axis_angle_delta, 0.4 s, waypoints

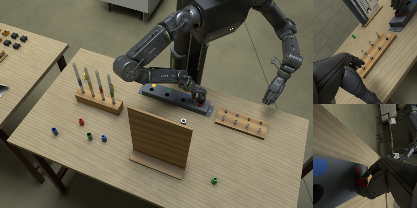R 260 -175 52, 51 -8 -86, 12 99 -3, 11, tips 13 22 105, 13 54 105, 6 38 53, -8 34 48, -18 34 44. L 416 121 111, 0 0 -100, -40 92 0, 81, tips 13 10 103, 18 -89 104, 3 -90 105, -11 -90 102, -24 -88 86. Base. Camera 914 -795 1287, -50 28 -82, 49 87 0

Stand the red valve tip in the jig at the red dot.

right position: 0.1 0.0 1.3; gripper: 2.2; thumb: 0.0 -0.9 0.0; index: 0.0 1.0 0.0; middle: 0.0 -0.1 0.5; ring: 0.0 0.0 0.3; little: 0.0 0.0 0.1
left position: 0.0 0.0 0.0; rotation: 0.98 0.19 -0.10 0.3
base: 0.0 0.0 0.0
